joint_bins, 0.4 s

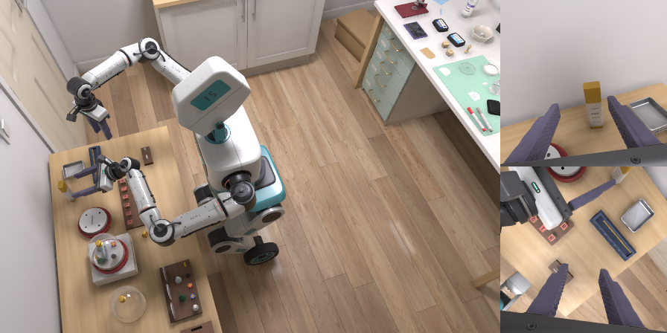R joints 143 25 -127 73 -43 96 -4, 484 -198 262, 0 0 -100, 63 -78 0, 50. L joints 83 9 -83 92 21 -75 -104, 644 -73 138, 89 -19 -42, -21 -98 0, 77. Torso joints 206. Base. Camera 251 839 1537, -18 -48 -86, -94 33 1

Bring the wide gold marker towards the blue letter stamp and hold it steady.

126 134 127 120 123 134 190 100 116 118 118 112 115 143 134 154 127 128 128 128
